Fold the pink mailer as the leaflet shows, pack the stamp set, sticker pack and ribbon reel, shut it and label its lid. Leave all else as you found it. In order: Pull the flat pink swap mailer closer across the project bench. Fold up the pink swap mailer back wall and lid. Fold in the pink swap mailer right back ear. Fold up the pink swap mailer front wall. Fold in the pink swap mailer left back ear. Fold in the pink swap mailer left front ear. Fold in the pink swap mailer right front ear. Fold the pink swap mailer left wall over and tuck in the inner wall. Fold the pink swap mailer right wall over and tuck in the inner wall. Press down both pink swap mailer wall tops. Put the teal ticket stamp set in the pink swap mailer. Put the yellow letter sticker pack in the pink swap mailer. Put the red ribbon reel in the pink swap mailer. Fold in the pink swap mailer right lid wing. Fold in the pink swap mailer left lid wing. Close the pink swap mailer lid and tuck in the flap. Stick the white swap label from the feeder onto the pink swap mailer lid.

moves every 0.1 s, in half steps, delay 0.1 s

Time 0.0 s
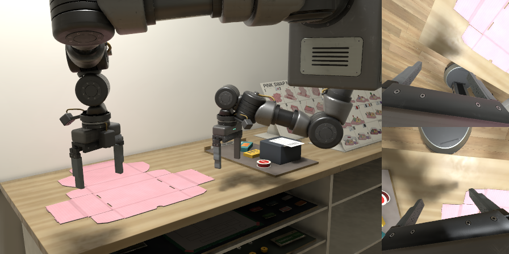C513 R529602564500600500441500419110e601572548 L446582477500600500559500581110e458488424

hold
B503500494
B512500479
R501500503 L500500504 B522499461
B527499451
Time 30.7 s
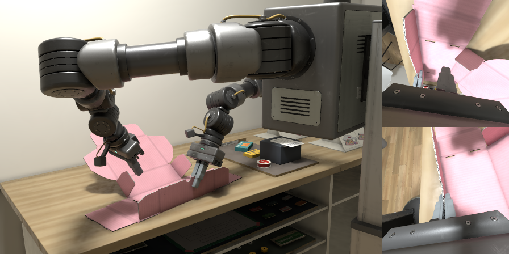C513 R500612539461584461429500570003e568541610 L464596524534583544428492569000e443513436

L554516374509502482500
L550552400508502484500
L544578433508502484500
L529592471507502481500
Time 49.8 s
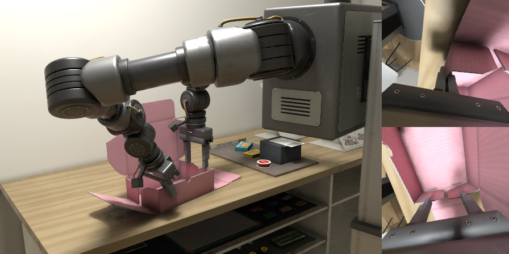C513 R503605569500600501429499570069e549510598 L486612524535586536428499570003e443524447

hold
hold
L498496499
L495478497e496478491
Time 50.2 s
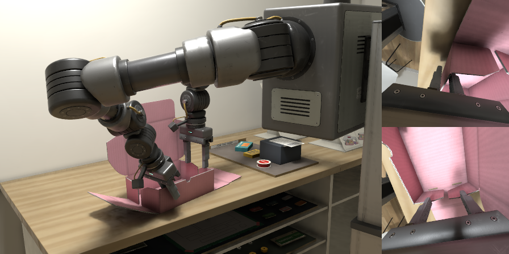C513 R503605569500600501429500570069e549510598 L486613524535587535428500570018e444524447

L492456493e496464488
L491444492
L482442487499496497482
L438442459492472486500
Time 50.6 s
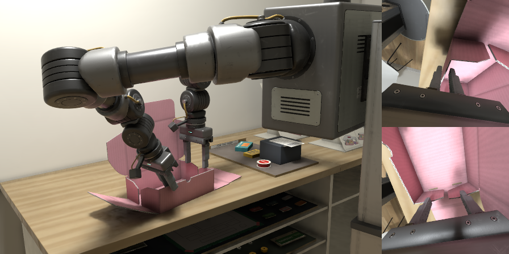C513 R503605569500600501429500570069e549510597 L484603522535587536428500569018e443517443

L391448428483444474500
L362464411481428465500
L358484411481426465500
L364510416479428464500e519496437
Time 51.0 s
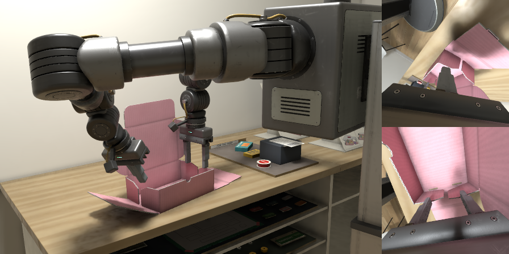C513 R503605569500600501429500570069e549510598 L460595506535584542408524531000e447512421

L373532424478426466500e514506462
L392562438478426466500e508520486
L416584450478426466500
L449596472480428467500
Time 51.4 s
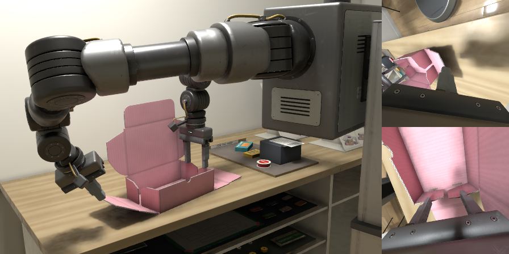C513 R503605569500600500429500570069e549510598 L438605492533582547415547478000e449515417

L478592489481430470500
L498560499486456480500
L502526504495482492500
hold
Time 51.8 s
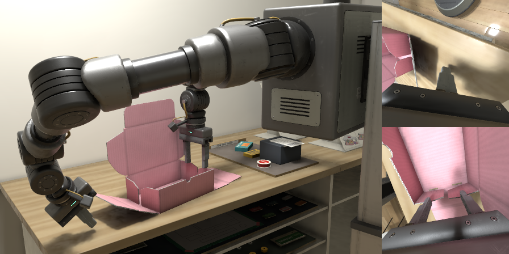C513 R503605569500600500429500570069e549510598 L435618491530581550435556448000e449522418

hold
hold
hold
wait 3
L526506527
